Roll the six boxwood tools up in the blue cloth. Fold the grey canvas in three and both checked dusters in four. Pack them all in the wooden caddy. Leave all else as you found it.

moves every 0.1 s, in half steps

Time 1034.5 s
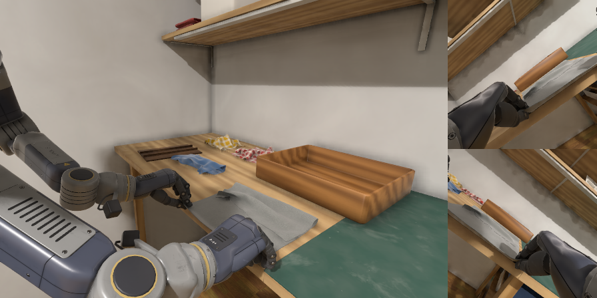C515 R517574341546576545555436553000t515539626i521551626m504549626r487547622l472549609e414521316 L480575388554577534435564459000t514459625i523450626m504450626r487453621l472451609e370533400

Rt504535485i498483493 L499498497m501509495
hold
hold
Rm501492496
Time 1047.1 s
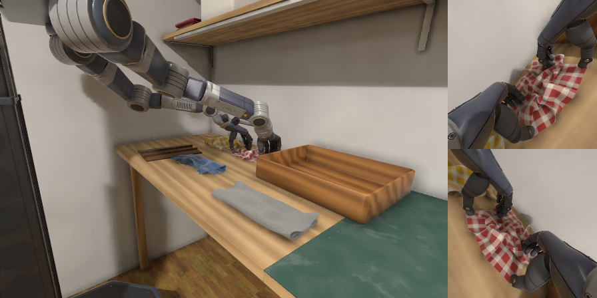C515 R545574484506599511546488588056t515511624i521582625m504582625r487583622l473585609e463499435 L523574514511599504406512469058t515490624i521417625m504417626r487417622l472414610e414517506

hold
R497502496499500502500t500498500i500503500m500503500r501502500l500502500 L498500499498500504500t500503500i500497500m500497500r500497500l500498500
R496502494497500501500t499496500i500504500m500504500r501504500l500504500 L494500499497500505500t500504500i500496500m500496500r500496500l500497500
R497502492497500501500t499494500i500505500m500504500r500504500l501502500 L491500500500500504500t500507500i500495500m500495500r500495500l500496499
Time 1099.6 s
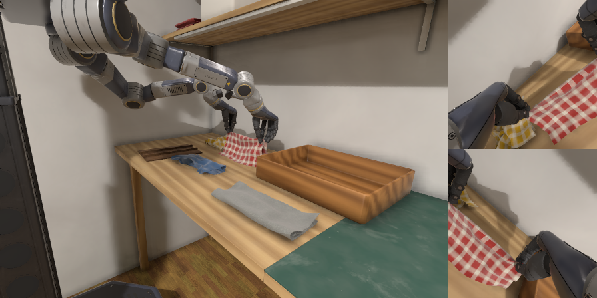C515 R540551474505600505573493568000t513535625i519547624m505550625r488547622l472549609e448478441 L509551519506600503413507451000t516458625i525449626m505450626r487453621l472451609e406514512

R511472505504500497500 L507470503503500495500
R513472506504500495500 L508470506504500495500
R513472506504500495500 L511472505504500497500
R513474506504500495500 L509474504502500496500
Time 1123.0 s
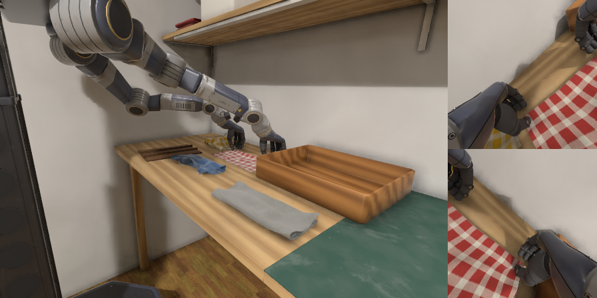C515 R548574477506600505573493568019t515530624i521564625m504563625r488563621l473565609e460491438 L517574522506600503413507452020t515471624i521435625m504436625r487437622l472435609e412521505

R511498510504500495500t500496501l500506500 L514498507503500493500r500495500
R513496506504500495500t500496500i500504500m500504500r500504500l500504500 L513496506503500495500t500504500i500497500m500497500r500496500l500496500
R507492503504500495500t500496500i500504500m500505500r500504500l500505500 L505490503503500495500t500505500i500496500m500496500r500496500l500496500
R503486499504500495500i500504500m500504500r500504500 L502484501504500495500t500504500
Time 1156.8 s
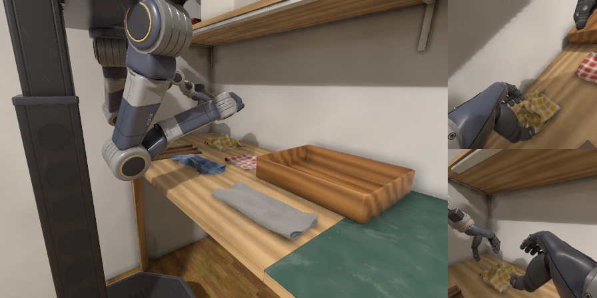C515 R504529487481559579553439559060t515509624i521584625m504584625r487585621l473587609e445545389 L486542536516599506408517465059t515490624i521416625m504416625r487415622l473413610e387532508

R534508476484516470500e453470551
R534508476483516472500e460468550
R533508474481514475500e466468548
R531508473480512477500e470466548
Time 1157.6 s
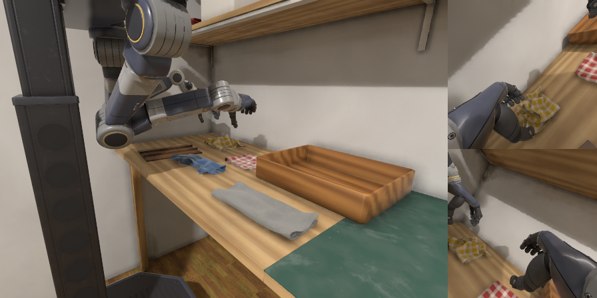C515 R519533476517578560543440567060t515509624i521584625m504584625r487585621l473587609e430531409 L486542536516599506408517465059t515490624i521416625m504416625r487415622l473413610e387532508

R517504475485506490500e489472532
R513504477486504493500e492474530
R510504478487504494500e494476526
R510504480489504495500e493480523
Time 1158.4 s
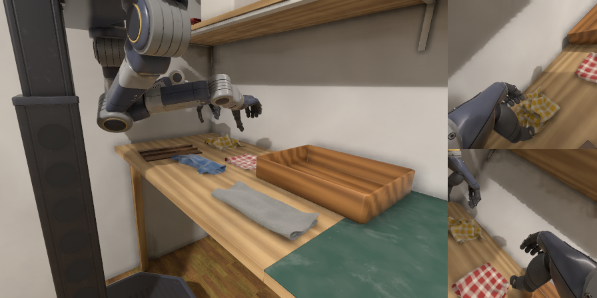C515 R523535468526585547543447573060t515509624i521584625m504584625r487585621l473587609e427522419 L486542536516599506408517465059t515490624i521416625m504416625r487415622l473413610e387532508

hold
hold
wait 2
R498502499
R496506503499500502500e504514487
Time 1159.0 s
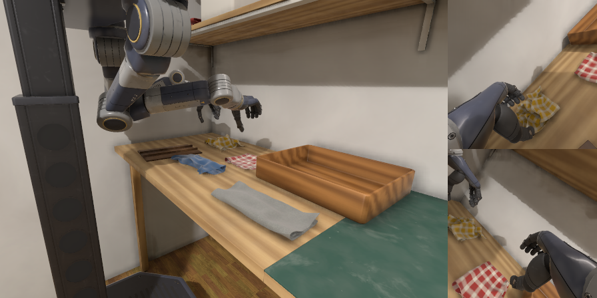C515 R523535468526585546542448574060t515509624i521584625m504584625r487585621l473587609e427521419 L486542536516599506408517465059t515490624i521416625m504416625r487415622l473413610e387532508

R494510504498498504500e507526477
R491514505497496505500e510532469
R489518508497496505500e514536462
R488522510495496506500e519542456
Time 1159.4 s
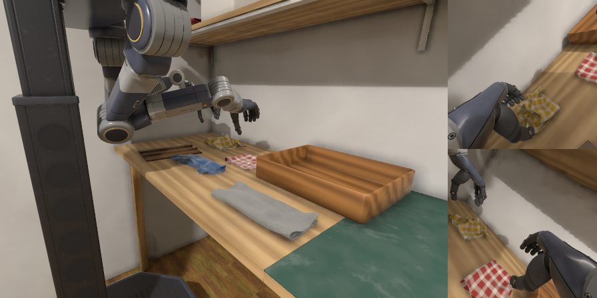C515 R521538470522587544542450576060t515509624i521584625m504584625r487585621l473587609e429528413 L486542536516599506408517465059t515490624i521416625m504416625r487415622l473413610e387532508

R486524511495496506500e524546450
R486526511495498506500e532550442
R486528511494498508500e541550438
R486530511494498508500e552548434
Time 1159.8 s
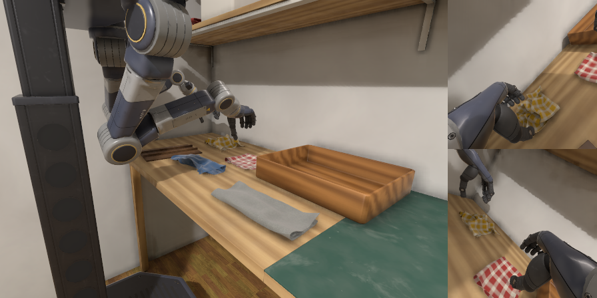C515 R518545473516590540543457579060t515509624i521584625m504584625r487585621l473587609e436539400 L486542536516599506408517465059t515490624i521416625m504416625r487415622l473413610e387532508

R488532510493498505500e560544431
R490532511493498505500e568540433
R492530512494498504500e578534436
R495530511495500502500e583528438
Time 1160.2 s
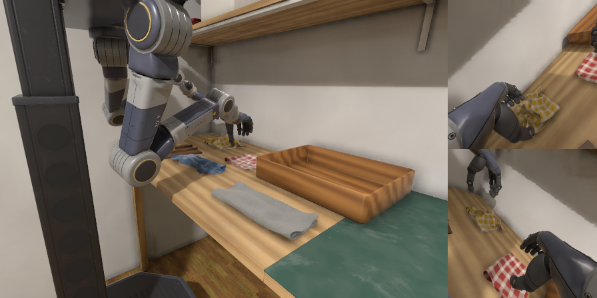C515 R516553476512593535544463582060t515509624i521584625m504584625r487585621l473587609e451547386 L486542536516599506408517465059t515490624i521416625m504416625r487415622l473413610e387532508

R497528510495502502500e589520445
R500524509496502500500e592512452
R505522509496502498500e593504459
R507516512e594496468
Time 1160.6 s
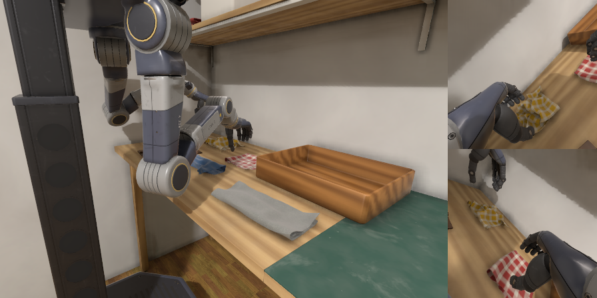C515 R516558479513594531545466583060t515509624i521584625m504584625r487585621l473587609e471550375 L486542536516599506408517465059t515490624i521416625m504416625r487415622l473413610e387532508

R512516508499502497500e591490473
R508510511e585486481
R511506510502502496500e578484487
R510502512e569482491
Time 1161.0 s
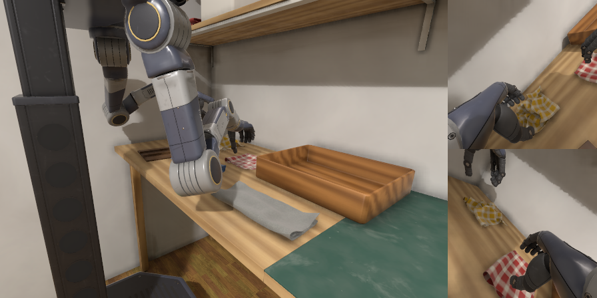C515 R519560481516594531545465582060t515509624i521584625m504584625r487585621l473587609e489548370 L486542536516599506408517465059t515490624i521416625m504416625r487415622l473413610e387532508

R511502510502502496500e560482496
R510500507e548482497
R506500505503500499500e537486498
R505498504503500499500e527488500
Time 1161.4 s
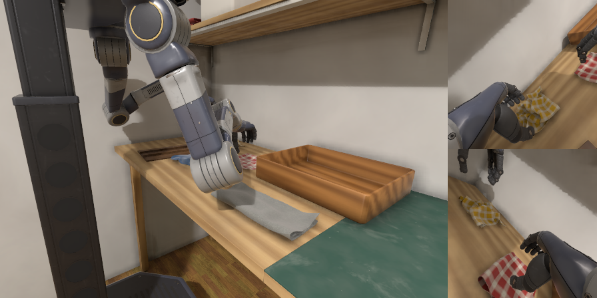C515 R521561484517593533545463581060t515509624i521584625m504584625r487585621l473587609e500544369 L486542536516599506408517465059t515490624i521416625m504416625r487415622l473413610e387532508

Re517492502
R500498500
hold
hold
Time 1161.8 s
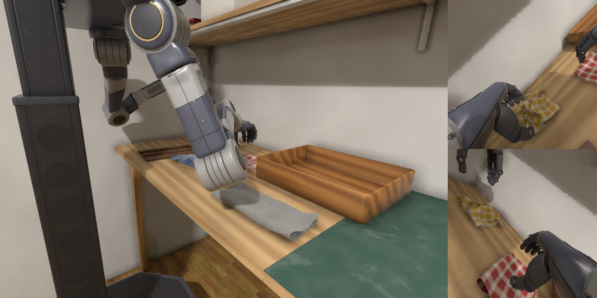C515 R521561484518593533545463581060t515509624i521584625m504584625r487585621l473587609e503543369 L486542536516599506408517465059t515490624i521416625m504416625r487415622l473413610e387532508

L498502504500506500500t500496500i500503500m500502500r500502500l500501500
L497506507499514502500t500488500i500511500m500511500r500511500l500509500
R499500497 L495508511501520503500t500487500i500512500m500511500r500512500l500510500
L496508513501522503500t500489500i500512500m500511500r500512500l500509499
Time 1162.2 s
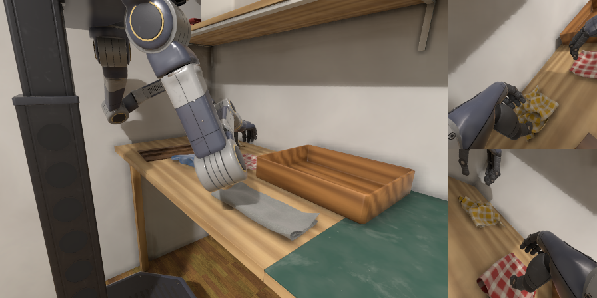C515 R521561484518593533545463581060t515509624i521584625m504584625r487585621l473587609e502543369 L485544538515599504404516476038t515480624i521426625m504426625r487425622l473422610e386531509

L495510515498524504500t500490500i500510500m500510500r500507500l500509499
L494510517498528504500t501498499i500501500m500501500r500505500
L493512519500530504500t501500500i500502500m500502500r500504500l500502500
L493512519500530504500t501500500i500501500r500504500l500503500
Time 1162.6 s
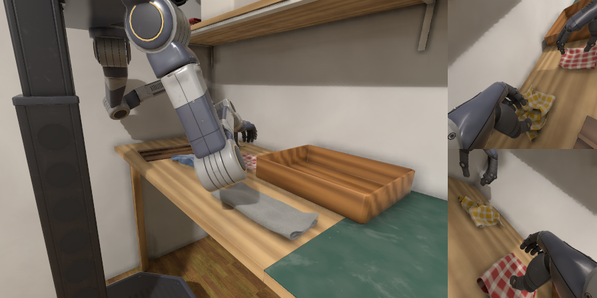C515 R521561484518593533545463581060t515509624i521584625m504584625r487585621l473587609e502543369 L484547542512599500401512497029t515475624i521431625m504431625r487432622l473429609e385527514

L493512519500532504500t500494499i500505499m500503500e507476528
L493514519500532504500t500499500i501500500m500501500e510474529
L495514520501534503500t500496499i500502500m500501500e516476528
L495514520503534504500t500500501i500500501m500502501
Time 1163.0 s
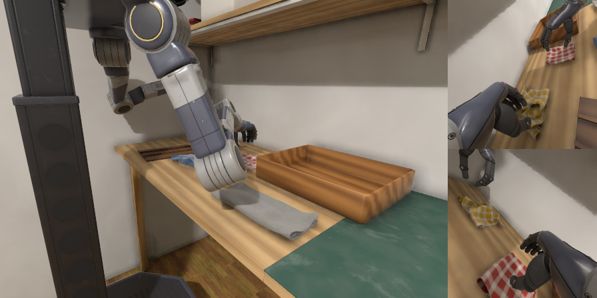C515 R521561484518593533545463581060t515509624i521584625m504584625r487585621l473587609e502543369 L482550547509600498403509522023t516472624i521434625m504433625r487434622l473432609e388521520

L492514521502534505500t500498500i500501500m500501500
L493514519502534505500t500493499i500504499m500502500
L495512520503532504500t499500500i500501500
L493512519503532504500i500499500
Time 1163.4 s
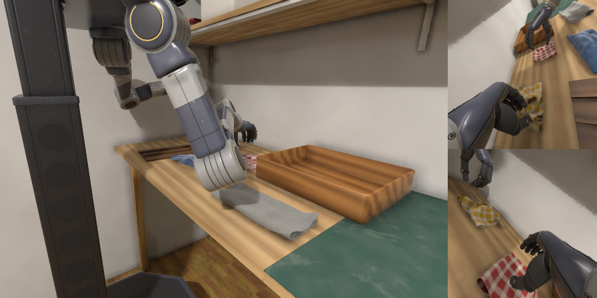C515 R521561484518593533545463581060t515509624i521584625m504584625r487585621l473587609e502543369 L481553551505600498410506543017t515468623i521437625m504434625r487434622l473432609e393517525

L494512517503530504500
L495512515503530504500i500499500
L496510513503528504500
L496508513503524504500
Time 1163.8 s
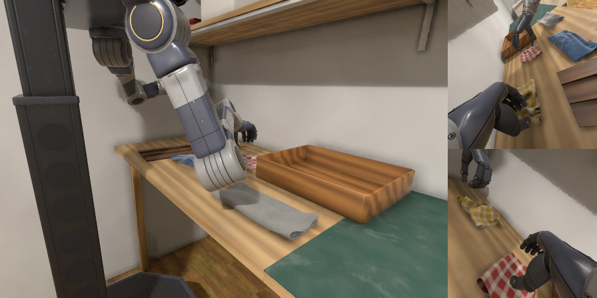C515 R521561484518593533545463581060t515509624i521584625m504584625r487585621l473587609e502543369 L480556555502600498423503564021t515471624i521435625m504435625r487434622l473432609e400512529

L497508512503522504500
L495508511504520502500
L497506507502516501500
L497504505502512501500
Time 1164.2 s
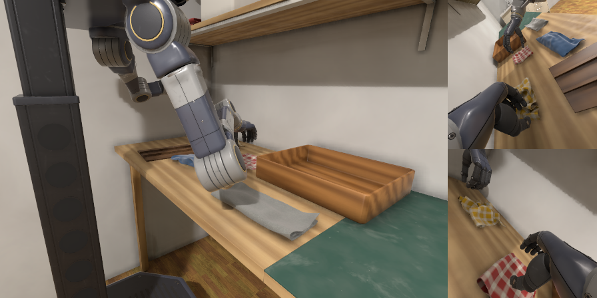C515 R521561484518593533545463581060t515509624i521584625m504584625r487585621l473587609e502543369 L479558558501600499433501574021t515471624i521435625m504435625r487434622l473432609e405509531

hold
L498500499
hold
L499498497
L499500497500502500500l500501500
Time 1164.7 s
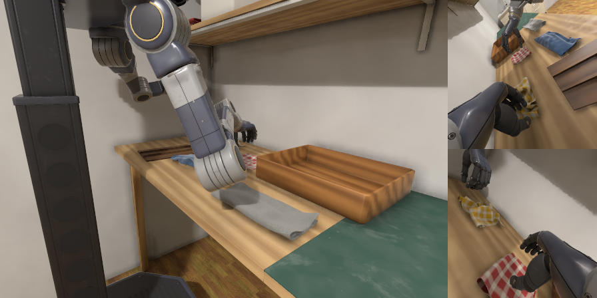C515 R521561484518593533545463581060t515509624i521584625m504584625r487585621l473587609e502543369 L479558558500600500434500576021t515471624i521435625m504435625r487434622l473432609e406509532

L497508501500508500500e511490505
L496518505500516500500
L493524505500522500500
L493528505502524501500
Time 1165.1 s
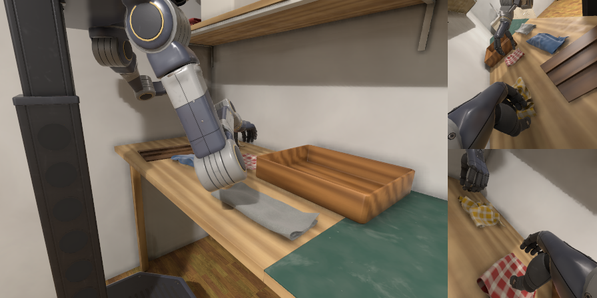C515 R521561484518593533545463581060t515509624i521584625m504584625r487585621l473587609e502543369 L478563560500600500445501583021t515471624i521435625m504435625r487434622l473432609e410507533

L494526504502520501500
L495522502500514500500
L498516499500508500500
L501512494
